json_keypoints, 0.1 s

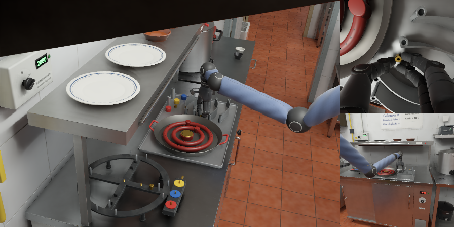R 578 -920 28, -1 1 -100, -8 -100 -1, 5, tips 0 -15 176, 15 17 178, -15 9 177. Base. Camera 1214 727 1070, -23 -83 -51, -97 23 5
{"arm": {"points": [578.8, -921.3, 148.0, 579.0, -907.9, 28.1, 577.0, -932.8, 27.9], "thumb": [0.0, -14.6, 176.5], "index": [15.2, 17.3, 178.1], "middle": [-15.2, 8.5, 177.3]}, "base": [0.0, 0.0, 0.000]}

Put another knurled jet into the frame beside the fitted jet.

{"arm": {"points": [579.9, -910.8, 174.5, 581.5, -902.8, 54.4, 579.2, -922.6, 54.7], "thumb": [0.0, -12.0, 175.7], "index": [15.2, 12.3, 177.0], "middle": [-15.2, 7.0, 177.0]}, "base": [0.0, -0.1, 0.000]}
